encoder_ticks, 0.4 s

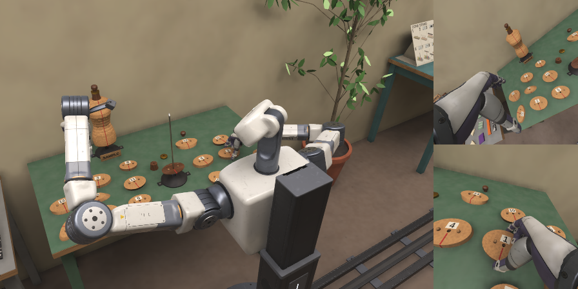R joints 65 62 -79 115 44 -50 85, 569 -203 797, 11 41 -91, 98 -20 2, 54, tips 15 0 125, 15 94 126, 6 44 74, -10 40 66, -22 39 60. L joints 9 109 28 97 107 -87 15, 428 462 1175, 0 0 -100, -100 0 0, 96, tips 15 12 123, 21 -106 124, 4 -106 125, -13 -107 122, -28 -104 102. Torso joints 567. Base. Camera -626 592 1889, 69 -42 -59, -51 -86 1
2790,2753,1153,3352,2543,1475,3010,54,15,0,125,15,94,126,6,44,74,-10,40,66,-22,39,60,2156,3287,2370,3150,3260,1053,2223,96,15,12,123,21,-106,124,4,-106,125,-13,-107,122,-28,-104,102,567,0,0,2048

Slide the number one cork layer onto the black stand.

2803,2756,1160,3359,2562,1462,3002,34,16,15,125,16,79,126,6,44,69,-10,40,61,-21,40,56,2156,3287,2369,3151,3260,1053,2223,96,15,12,123,21,-106,124,4,-106,125,-13,-107,122,-28,-104,102,567,0,0,2048
